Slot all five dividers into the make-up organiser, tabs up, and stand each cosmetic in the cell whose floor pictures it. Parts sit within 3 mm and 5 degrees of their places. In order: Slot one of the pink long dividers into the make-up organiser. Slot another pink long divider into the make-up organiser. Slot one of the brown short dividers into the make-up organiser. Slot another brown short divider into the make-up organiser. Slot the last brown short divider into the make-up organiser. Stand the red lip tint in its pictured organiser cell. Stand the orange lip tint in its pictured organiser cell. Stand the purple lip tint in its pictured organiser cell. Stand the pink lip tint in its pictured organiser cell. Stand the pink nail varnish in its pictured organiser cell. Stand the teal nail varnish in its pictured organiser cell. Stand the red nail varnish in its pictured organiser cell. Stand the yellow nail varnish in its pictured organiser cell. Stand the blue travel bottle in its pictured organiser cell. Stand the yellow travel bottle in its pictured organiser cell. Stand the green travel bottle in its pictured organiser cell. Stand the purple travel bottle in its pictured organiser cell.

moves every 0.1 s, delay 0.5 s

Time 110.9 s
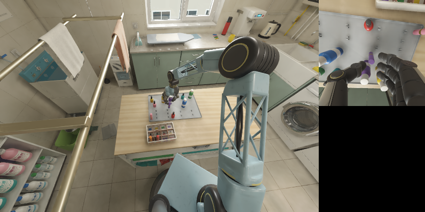C553 R528690410495600500401495485030t500472676i530525678m500525678r470526678e571547330 E531553

Rt500505500i500495500r500495500
Rt500501500i500499500m500499500r500499500
Rt500503498m500497498r500500499
hold
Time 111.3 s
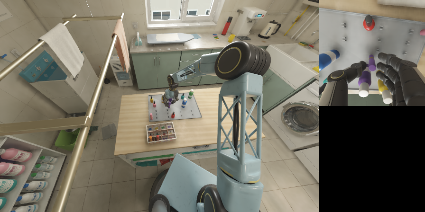C553 R528698409495600499401495485027t500473676i530525678m500524678r470525678e570551334 E531553

Rt500505499i500498500m500495499r500498500
Rr500498500
R500497500m500495499
R500491500t500503499
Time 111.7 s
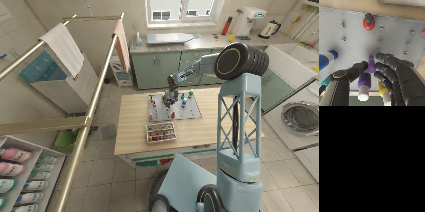C553 R528700409494600499401494485018t500478676i530519678m500519679r470518678e571552334 E531553

R500480499
R500467499
R499459491500504500500
R497459478500509500500
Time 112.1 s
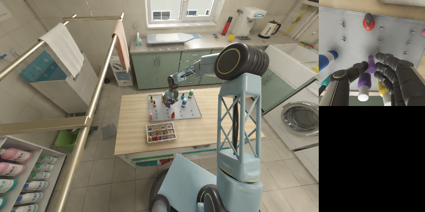C553 R528700409494600499401494485017t500479676i530518678m500519679r470518678e571552334 E531553

R494466463500517500500
R492475452499526501500
R491484446499534501500
R492490443500538501500
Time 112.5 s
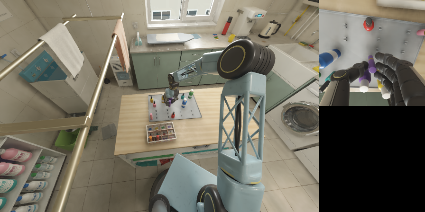C553 R528693409494600499401494485017t500479676i530517678m500520679r470517677e572548331 E531553

R491494442500539501500
R491497442500540502500
R491499443500540502500
R491500443500539501500
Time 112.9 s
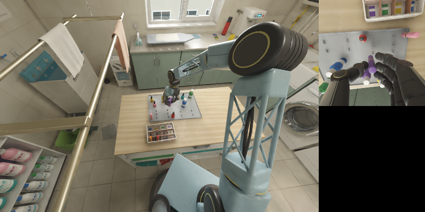C553 R526679396494600501400494507017t500479676i530517678m500520679r470517677e569533318 E531553

R491501445500536501500
R491502449500533501500
R492503451499530501500
R492506450499525500500
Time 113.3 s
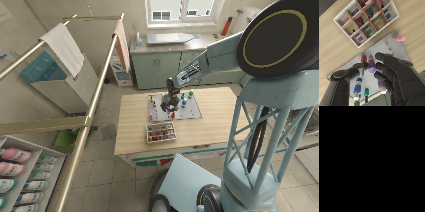C553 R522676374494600505419492558017t500479676i530517678m500520679r470517677e559520301 E531553

R492509451500518500500
R493514459500510500500
R496518471
R498518485499501500500
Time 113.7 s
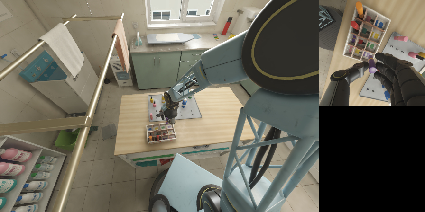C553 R519676352496600509458490590017t500479676i530517678m500520679r470517677e550513285 E531553

R499514495
R500507499
hold
hold
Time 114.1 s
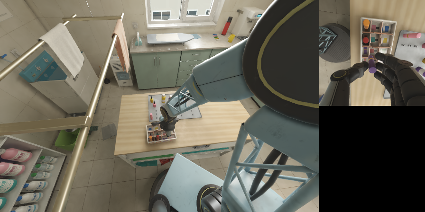C553 R516680333498599510484490598017t500479676i530517678m500520679r470517677e544510276 E531553

hold
hold
hold
hold
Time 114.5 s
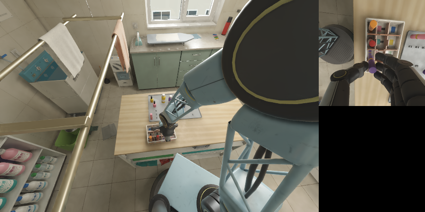C553 R516686329498600509485491598017t500479676i530517678m500520679r470517677e540512279 E531553

R499504501
R499509501
R499517501
R500522500
R500524499
R500522500
R500515500m500494498
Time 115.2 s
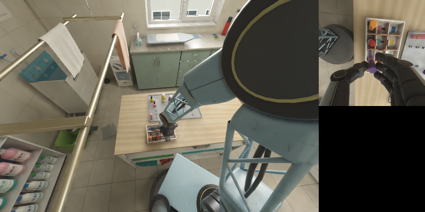C553 R516686329498600509485491598017t500479676i530517678m500520679r470517677e540512280 E531553

R501510500
R500505500
R500503499t500502500m500495499
R500501500t500501500m500498500
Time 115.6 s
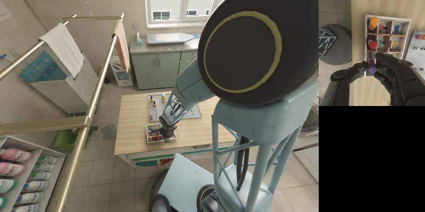C553 R515693329499600509485491598017t500479676i530517678m500520679r470517677e535516287 E531553

Rt500499500m500501500
Ri500501500r500501500
Rt500499500i500502500m500501500r500502500
Rt500498500m500501500
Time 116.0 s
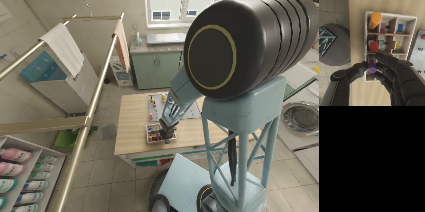C553 R516699329499600509485491598017t500479676i530517678m500519679r470517677e531520292 E531553

Rt500496500i500504500m500503500r500504500
Rt500496500i500504500m500504500r500504500
Ri500504500m500503499r500504500
Ri500503500
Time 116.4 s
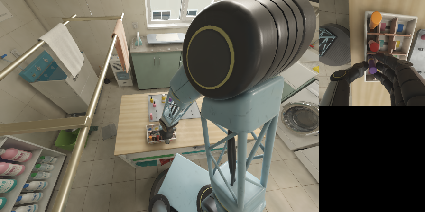C553 R515700329499600509485491598020t500478676i530518678m500521679r470518677e531520292 E531553

Rm500500499
hold
hold
R500494500
R500486500t500498500i500502500m500501500r500502501
